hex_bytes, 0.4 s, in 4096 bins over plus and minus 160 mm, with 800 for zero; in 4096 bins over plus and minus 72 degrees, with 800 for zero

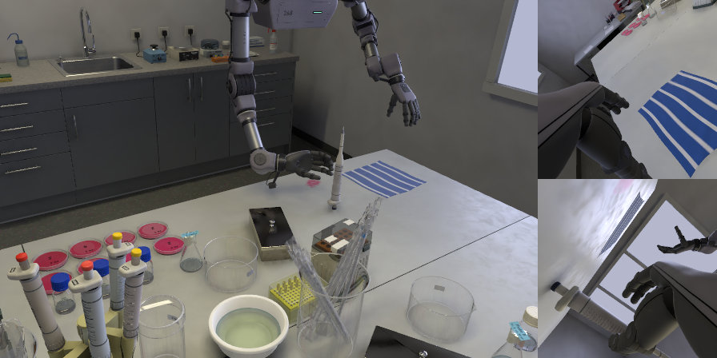R 212 687 1442, 73 0 -68, 68 0 73, 56, tips 15 11 125, 24 82 125, 5 82 125, -14 82 122, -35 80 110. L 542 599 1797, 0 100 0, -46 0 89, 96, tips 15 12 123, 26 -105 124, 5 -106 125, -16 -106 122, -40 -102 103. Base. Camera 802, 2 44 90, 100 -4 0

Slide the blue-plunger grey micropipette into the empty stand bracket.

86A81FA3F80080080089B8008138018027F88018007F98017FB7F880080F7D0803800800800800800800000800800800800800800800800800800800800800800800800800800
